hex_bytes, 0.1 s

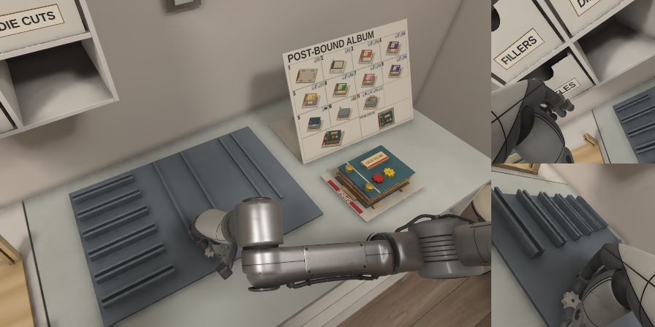R -74 676 353, 0 100 0, -79 0 61, 9, tips 17 33 122, 18 70 123, 7 47 74, -11 44 66. L -338 307 264, 0 100 0, 65 0 -76, 104, tips 9 10 133, 25 -112 135, 7 -113 135, -11 -113 131. Base. Camera 1473, 0 74 67, 100 0 0

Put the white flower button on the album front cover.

8018007A9800800800FFF800800800800800800800800800800800800800800800800800800000800800800800800800800800800800800800800800800
